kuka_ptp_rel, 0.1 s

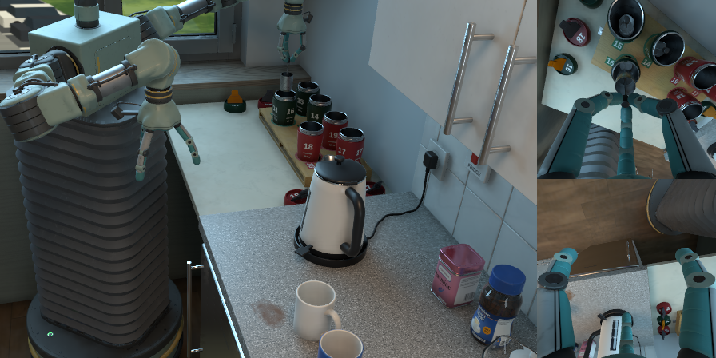R joints 107 55 -83 108 -125 135 95, 439 -299 1124, 0 0 -100, 0 100 0, 142, tips 0 -82 147, 71 41 147, -71 41 147. L joints 128 71 -112 88 -126 131 -21, 433 506 1123, 0 0 -100, 98 18 0, 10, tips 0 11 146, 12 -8 146, -12 -7 146. Torso joints 381. Base. Camera 1125 -1365 1827, -31 80 -51, 91 40 6

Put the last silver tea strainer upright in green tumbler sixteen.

L: PTP_REL {A1 -2.32, A2 1.08, A3 0.93, A4 1.37, A5 0.88, A6 -2.86, A7 1.95}
L: GRIP(0.0)
